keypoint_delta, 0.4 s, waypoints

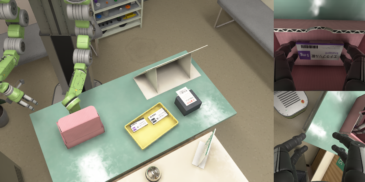R -568 1289 709, 41 91 0, 80 -36 -48, 64, tips 18 -40 147, 18 40 147, -18 41 147, -18 -40 146. L -285 1396 615, 7 99 -14, 89 0 46, 118, tips 18 67 147, 18 -67 147, -18 -67 147, -18 66 147. Base. Camera 2266, 2 85 53, 100 -3 0

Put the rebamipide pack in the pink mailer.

R500500500497502502504498498t500500500i500500500m500500500r500500501 L499464502495500502503500506t500499500i500502500m500501500r500499500 B500500500
